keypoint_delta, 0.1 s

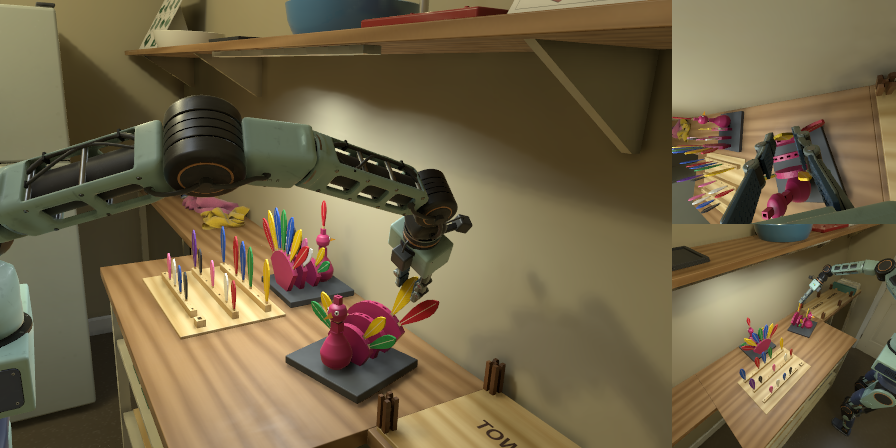R 156 393 964, 3 77 64, 63 48 -61, 30. Base. Camera 1436, 1 27 96, 100 -3 0

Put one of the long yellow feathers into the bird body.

R500500500493495506506505494 B500500500
